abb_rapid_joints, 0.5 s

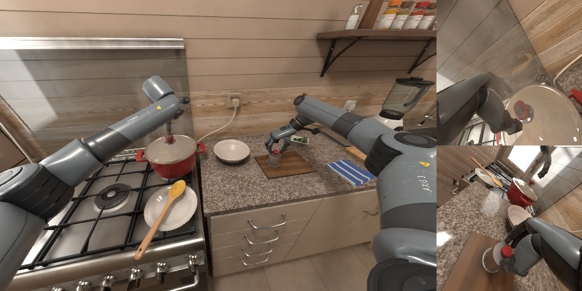R joints 73 75 -72 55 134 -79 -77, 621 -448 98, 1 0 -100, 36 93 1, 35, tips 17 21 123, 26 73 125, 6 72 125, -13 40 66. L joints 84 29 -59 68 44 -82 64, 761 45 226, 12 3 -99, -97 -19 -12, 62, tips 17 -7 124, 27 -86 125, 6 -86 125, -16 -86 121. Torso joints 647. Base. Head -15 34. Camera 136 -23 520, 80 -22 -56, -26 -97 0
T_ROB_R: MoveAbsJ [73.4,74.7,-72.3,55.1,134.1,-78.9,-77.1], vmax, fine, tool0;
T_ROB_R: g_MoveTo 34.9;
T_ROB_R: Set_thumb [16.8,20.8,123.1];
T_ROB_R: Set_index [25.9,72.5,124.7];
T_ROB_R: Set_middle [5.6,72.0,124.5];
T_ROB_R: Set_ring [-13.1,40.0,66.4];
T_ROB_L: MoveAbsJ [84.3,29.3,-59.0,68.2,43.8,-82.0,63.9], vmax, fine, tool0;
T_ROB_L: g_MoveTo 62.0;
T_ROB_L: Set_thumb [16.9,-7.4,123.9];
T_ROB_L: Set_index [27.1,-85.6,124.7];
T_ROB_L: Set_middle [5.6,-86.1,124.6];
T_ROB_L: Set_ring [-16.1,-86.0,121.1];
Set_torso [646.5];
Set_base [0.0,0.0,0.0];
Set_head [-15.1,34.1];

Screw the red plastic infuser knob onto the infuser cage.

T_ROB_R: MoveAbsJ [73.2,74.7,-72.2,55.2,134.1,-78.8,-77.2], vmax, fine, tool0;
T_ROB_R: g_MoveTo 24.9;
T_ROB_R: Set_thumb [16.8,24.8,123.1];
T_ROB_R: Set_index [25.7,65.9,124.7];
T_ROB_R: Set_middle [5.6,65.4,124.6];
T_ROB_R: Set_ring [-13.3,39.8,66.1];
T_ROB_L: MoveAbsJ [84.2,29.3,-59.0,68.2,43.8,-82.0,63.9], vmax, fine, tool0;
T_ROB_L: g_MoveTo 62.1;
T_ROB_L: Set_thumb [17.0,-7.1,123.9];
T_ROB_L: Set_index [27.0,-85.8,124.7];
T_ROB_L: Set_middle [5.6,-85.9,124.6];
T_ROB_L: Set_ring [-16.2,-85.8,121.1];
Set_head [-15.0,34.1];
